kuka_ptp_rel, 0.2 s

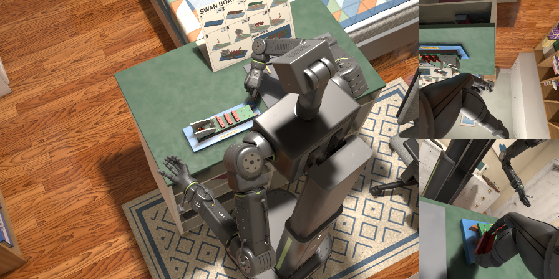R joints 46 33 -75 55 117 -79 -119, 426 -169 76, -13 22 -97, -52 82 25, 31, tips 13 8 105, 13 66 105, 6 38 53, -8 35 48, -18 34 43. L joints -52 22 11 126 -101 -4 -15, 339 347 235, 88 38 28, -45 52 72, 81, tips 13 10 103, 18 -89 104, 3 -90 105, -11 -90 102, -24 -88 86. Torso joints 915. Base. Camera -344 622 1866, 36 -26 -90, -63 -78 -3

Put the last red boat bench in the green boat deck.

R: PTP_REL {A1 4.72, A2 -2.07, A3 -8.67, A4 1.75, A5 0.72, A6 0.85, A7 -1.49}
R: GRIP(15.4)
R: SET_thumb({thumb_x -0.9, thumb_y 1.0, thumb_z 0.0})
R: SET_little({little_x -0.3, little_y 1.0, little_z -1.0})
L: PTP_REL {A1 0.01, A2 -0.27, A3 0.17, A4 0.12, A5 0.08, A6 0.30, A7 -0.20}
